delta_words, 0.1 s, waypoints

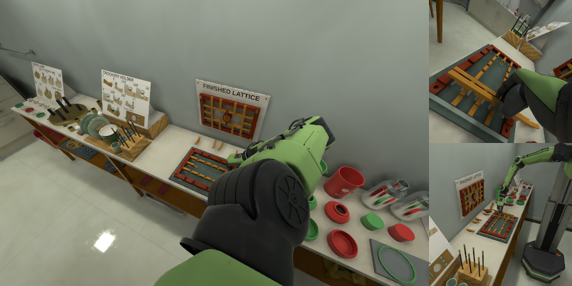R 102 758 480, 0 100 -1, -92 0 40, 7, tips 15 35 124, 23 57 126, 6 57 125, -10 37 62. Base. Head -65 48. Camera 829, 0 74 67, 100 0 0

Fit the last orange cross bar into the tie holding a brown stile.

R right 0 tipnear 1 close 7t503518494i498490496m499491496r500500500 B610500500 E501500
